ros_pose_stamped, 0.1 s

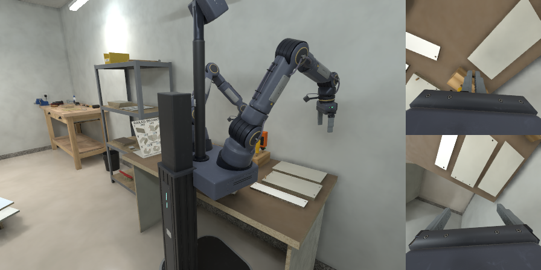R 497 -328 356, 13 -3 -99, 70 71 7, 110. L 442 168 174, 0 1 -100, 66 76 0, 6. Base. Camera -573 -764 597, 57 77 -27, 80 -60 -1
right_pose: {position: {x: 0.4974, y: -0.3279, z: 0.3556}, orientation: {x: 0.381, y: 0.922, z: 0.009, w: 0.067}}
right_gripper: {position: 0.1100}
left_pose: {position: {x: 0.4415, y: 0.1683, z: 0.1741}, orientation: {x: -0.350, y: -0.937, z: -0.002, w: 0.002}}
left_gripper: {position: 0.0060}
base: {forward: 0.0000, left: 0.0000, turn_left: 0.000}

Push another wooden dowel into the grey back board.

right_pose: {position: {x: 0.4974, y: -0.3277, z: 0.3557}, orientation: {x: 0.381, y: 0.922, z: 0.009, w: 0.067}}
left_pose: {position: {x: 0.4473, y: 0.1039, z: 0.1635}, orientation: {x: -0.387, y: -0.922, z: 0.001, w: 0.002}}
left_gripper: {position: 0.0000}
base: {forward: 0.0000, left: -0.0001, turn_left: 0.000}
